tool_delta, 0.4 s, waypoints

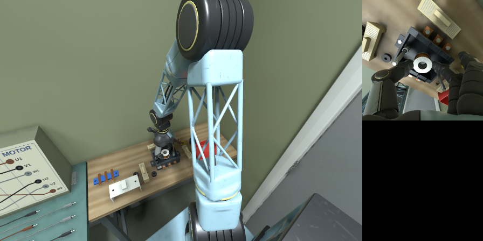R -92 729 553, 0 100 0, 54 0 84, 40, tips 0 -33 175, 30 94 176, 0 30 177, -30 108 171. Camera 1647, 0 66 75, 100 0 0

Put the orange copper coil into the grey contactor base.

R500500506500500500485t500524492i500500500m500465486r500500500
